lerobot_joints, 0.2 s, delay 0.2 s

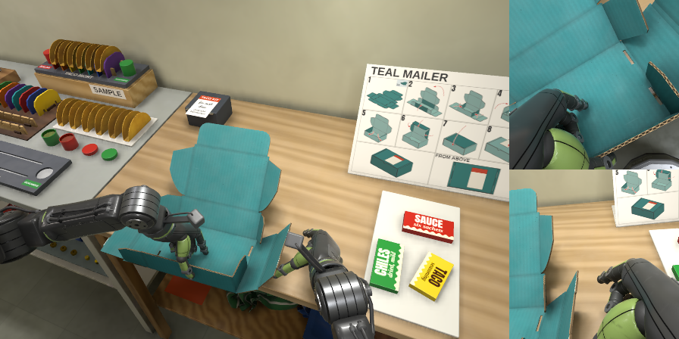R joints 16 49 -16 117 51 -56 62, 495 -211 935, 16 66 -74, 97 -25 -1, 72, tips 15 -13 123, 15 105 124, 6 44 74, -10 40 66, -21 39 59. L joints 57 22 -67 104 51 -93 78, 422 2 876, -39 -20 -90, -91 -4 40, 37, tips 22 -27 124, 15 -113 120, 6 -44 75, -10 -40 67, -21 -39 60. Torso joints 424. Base. Camera 96 -328 1580, 65 31 -69, 36 -93 -7
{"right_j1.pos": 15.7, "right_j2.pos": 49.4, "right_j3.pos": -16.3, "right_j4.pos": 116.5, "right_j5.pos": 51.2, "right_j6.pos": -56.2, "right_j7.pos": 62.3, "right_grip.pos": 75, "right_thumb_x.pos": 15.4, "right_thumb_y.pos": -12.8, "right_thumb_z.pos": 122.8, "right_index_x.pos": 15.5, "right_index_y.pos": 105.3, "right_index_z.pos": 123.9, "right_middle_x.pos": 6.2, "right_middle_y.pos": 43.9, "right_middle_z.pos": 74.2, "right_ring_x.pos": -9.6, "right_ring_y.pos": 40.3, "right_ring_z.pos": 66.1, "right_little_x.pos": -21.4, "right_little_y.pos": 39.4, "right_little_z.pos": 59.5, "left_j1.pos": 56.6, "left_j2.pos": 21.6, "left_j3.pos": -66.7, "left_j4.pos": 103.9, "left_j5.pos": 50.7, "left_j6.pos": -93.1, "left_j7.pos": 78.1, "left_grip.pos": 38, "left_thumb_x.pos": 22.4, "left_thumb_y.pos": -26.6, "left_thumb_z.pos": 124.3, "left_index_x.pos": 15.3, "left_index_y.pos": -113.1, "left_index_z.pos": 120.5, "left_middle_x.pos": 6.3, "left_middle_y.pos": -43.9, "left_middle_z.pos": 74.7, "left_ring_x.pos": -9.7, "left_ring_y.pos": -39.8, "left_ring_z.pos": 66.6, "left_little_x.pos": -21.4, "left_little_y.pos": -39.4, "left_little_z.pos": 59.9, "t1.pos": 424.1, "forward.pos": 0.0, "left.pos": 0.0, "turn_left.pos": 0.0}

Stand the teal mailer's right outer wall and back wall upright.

{"right_j1.pos": 23.4, "right_j2.pos": 40.7, "right_j3.pos": -21.0, "right_j4.pos": 103.2, "right_j5.pos": 63.9, "right_j6.pos": -57.1, "right_j7.pos": 57.6, "right_grip.pos": 74, "right_thumb_x.pos": 18.0, "right_thumb_y.pos": -11.6, "right_thumb_z.pos": 123.6, "right_index_x.pos": 15.5, "right_index_y.pos": 105.4, "right_index_z.pos": 124.0, "right_middle_x.pos": 6.2, "right_middle_y.pos": 43.9, "right_middle_z.pos": 74.3, "right_ring_x.pos": -9.6, "right_ring_y.pos": 40.3, "right_ring_z.pos": 66.2, "right_little_x.pos": -21.2, "right_little_y.pos": 39.5, "right_little_z.pos": 59.6, "left_j1.pos": 55.9, "left_j2.pos": 21.1, "left_j3.pos": -66.8, "left_j4.pos": 101.1, "left_j5.pos": 52.9, "left_j6.pos": -93.1, "left_j7.pos": 76.8, "left_grip.pos": 23, "left_thumb_x.pos": 22.8, "left_thumb_y.pos": -30.8, "left_thumb_z.pos": 123.5, "left_index_x.pos": 15.9, "left_index_y.pos": -110.5, "left_index_z.pos": 121.8, "left_middle_x.pos": 6.3, "left_middle_y.pos": -43.9, "left_middle_z.pos": 74.6, "left_ring_x.pos": -9.7, "left_ring_y.pos": -39.8, "left_ring_z.pos": 67.2, "left_little_x.pos": -21.3, "left_little_y.pos": -39.5, "left_little_z.pos": 59.9, "t1.pos": 423.7, "forward.pos": 0.2, "left.pos": -0.1, "turn_left.pos": 0.0}
